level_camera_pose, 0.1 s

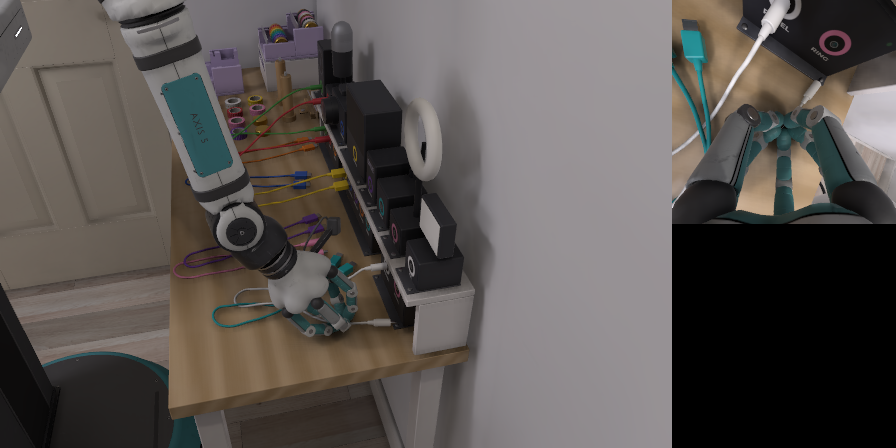R -9 667 642, 54 84 7, -13 17 -98, 8, tips 0 -14 145, 12 -4 143, 7 9 144, -6 8 142, -10 -5 142. Base. Camera 682, -1 60 80, 100 2 0
R498667410554584507487517402008t500500500i500500500m500500500r500500500l500500500 B500500500

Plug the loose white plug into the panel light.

R498667411554584507487517402006t500501499i499501499m498499499l499502500
